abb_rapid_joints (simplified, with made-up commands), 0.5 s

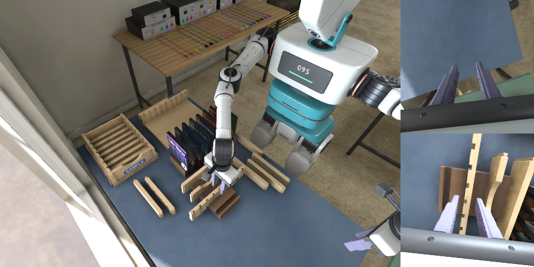R joints 85 -8 -95 35 -89 84 44, 582 14 861, 0 0 -100, -1 -100 0, 36. L joints 104 65 -94 78 -79 99 -89, 478 437 1008, -3 -13 -99, -98 22 0, 38. Torso joints 355. Base. Camera 917 279 1693, -43 -48 -77, -74 68 -1
T_ROB_R: MoveAbsJ [85.1,-8.2,-94.6,35.1,-89.4,83.9,44.0], v10, fine, tool0;
T_ROB_R: g_MoveTo 36.0;
T_ROB_L: MoveAbsJ [103.8,65.5,-94.1,78.0,-78.6,99.5,-88.7], v10, fine, tool0;
T_ROB_L: g_MoveTo 38.1;
Set_torso [355.4];
Set_base [0.0,0.0,0.0];

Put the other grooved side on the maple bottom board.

T_ROB_R: MoveAbsJ [83.9,-8.8,-95.0,33.6,-89.8,82.8,43.3], v30, fine, tool0;
T_ROB_R: g_MoveTo 0.0;
Set_base [0.1,0.0,0.0];
